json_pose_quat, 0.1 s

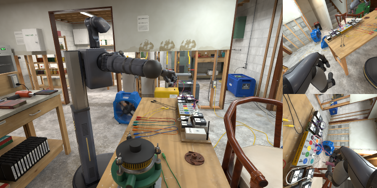R 478 -371 255, 22 -64 -74, 95 30 2, 0, tips 18 35 106, 20 56 107, 7 45 62, -10 43 56, -22 42 51. L 499 401 272, -21 -17 -96, -64 77 0, 8, tips 17 -31 106, 18 -63 108, 6 -43 74, -10 -41 66, -22 -39 59. Base. Camera -283 -1159 532, 50 82 -30, 85 -53 -3
{"right": {"position": [0.478, -0.371, 0.255], "rotation": [0.296, 0.555, 0.749, -0.206], "gripper": 0.000, "thumb": [0.018, 0.035, 0.106], "index": [0.020, 0.056, 0.107], "middle": [0.007, 0.045, 0.062], "ring": [-0.010, 0.043, 0.056], "little": [-0.022, 0.042, 0.051]}, "left": {"position": [0.499, 0.401, 0.272], "rotation": [0.130, 0.339, -0.931, 0.046], "gripper": 0.008, "thumb": [0.017, -0.031, 0.106], "index": [0.018, -0.063, 0.108], "middle": [0.006, -0.043, 0.074], "ring": [-0.010, -0.041, 0.066], "little": [-0.022, -0.039, 0.059]}, "base": [0.000, 0.000, 0.000]}

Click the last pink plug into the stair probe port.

{"right": {"position": [0.493, -0.429, 0.249], "rotation": [0.360, 0.534, 0.722, -0.252], "thumb": [0.019, 0.046, 0.100], "index": [0.020, 0.045, 0.102], "middle": [0.007, 0.045, 0.063], "little": [-0.021, 0.041, 0.052]}, "left": {"thumb": [0.017, -0.030, 0.106], "index": [0.017, -0.064, 0.108], "middle": [0.007, -0.043, 0.074], "little": [-0.021, -0.039, 0.059]}}
